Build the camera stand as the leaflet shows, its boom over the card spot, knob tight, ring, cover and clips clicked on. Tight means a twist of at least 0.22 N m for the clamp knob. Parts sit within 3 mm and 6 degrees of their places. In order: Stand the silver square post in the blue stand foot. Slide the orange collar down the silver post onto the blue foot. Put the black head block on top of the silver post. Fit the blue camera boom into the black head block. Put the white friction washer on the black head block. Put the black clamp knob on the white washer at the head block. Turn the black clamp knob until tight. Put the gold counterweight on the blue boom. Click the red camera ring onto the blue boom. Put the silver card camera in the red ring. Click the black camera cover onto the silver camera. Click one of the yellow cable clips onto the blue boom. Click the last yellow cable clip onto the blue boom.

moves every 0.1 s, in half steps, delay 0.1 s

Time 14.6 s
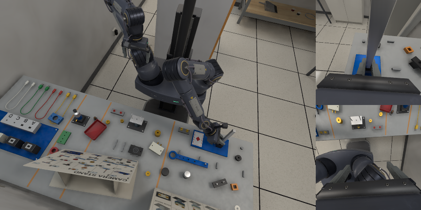C558 R486665422500600500403500526110e452620491 L613734336571567479471500404024e531634376

hold
hold
hold
L491488504
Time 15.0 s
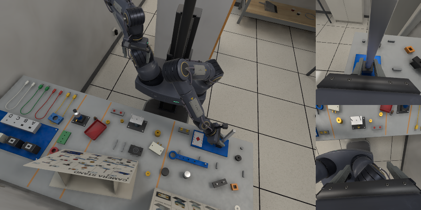C558 R486665421500600500403500526110e452619491 L614734336571567479471500404029e531634376

L477478508500500500525
L465466510e516450537
L457460507501500502500
L448456485501496508500
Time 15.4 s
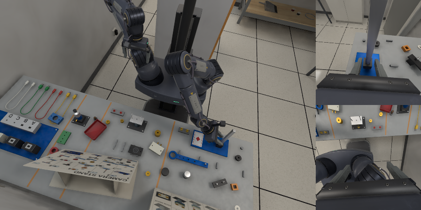C558 R486665422500600500403500526110e452619491 L607728337571567479471500404051e534625383

L442456457504492515500
L458470427506488524500
L478486409508488529500
L501502402508486534500
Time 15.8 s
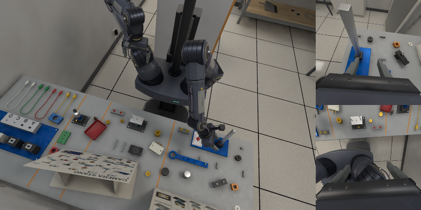C558 R486665422500600500403500526110e452619491 L598721326563576485477500403054e548614382

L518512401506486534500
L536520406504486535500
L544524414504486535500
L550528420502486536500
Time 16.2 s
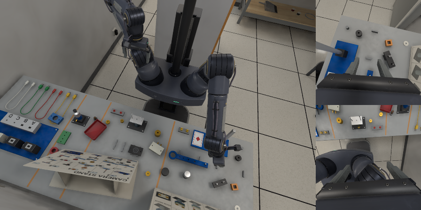C558 R486665421500600500403500526110e452619491 L602724306544590495487501401054e569615366

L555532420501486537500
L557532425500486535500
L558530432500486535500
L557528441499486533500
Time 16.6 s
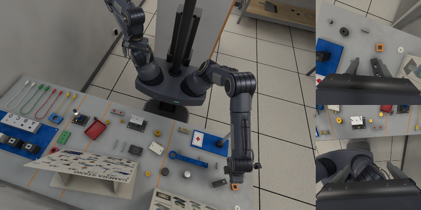C558 R486665421500600500403500526110e452619491 L613731289520598500498500400054e589624353

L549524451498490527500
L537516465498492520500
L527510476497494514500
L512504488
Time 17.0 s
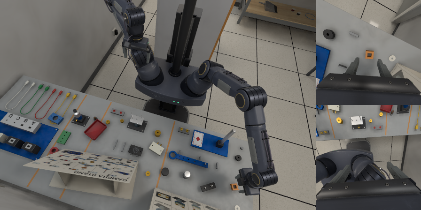C558 R487665421500600500403500526110e452620491 L623735280502600501506500400054e604637346

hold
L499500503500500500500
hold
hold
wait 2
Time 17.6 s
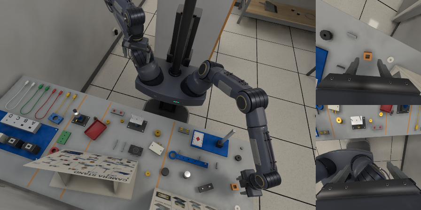C558 R486665421500600500403500526110e452619491 L624735279500600500506500400054e606639345

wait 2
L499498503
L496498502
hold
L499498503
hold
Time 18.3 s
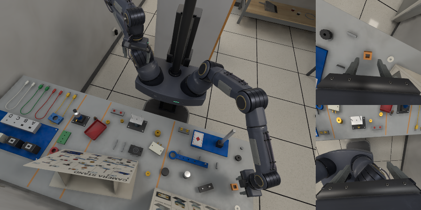C558 R486665421500600500403500526110e452619491 L623735279500600500506500400054e606639345

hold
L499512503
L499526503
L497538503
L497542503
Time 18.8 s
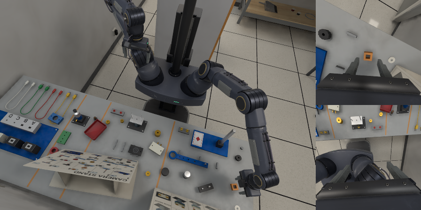C558 R486665421500600500403500526110e452619491 L623738279500600500506500400054e606640345

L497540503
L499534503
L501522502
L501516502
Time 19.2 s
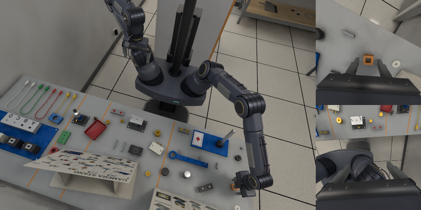C558 R486665421500600500403500526110e452619491 L622746279500600500506500400054e606644342

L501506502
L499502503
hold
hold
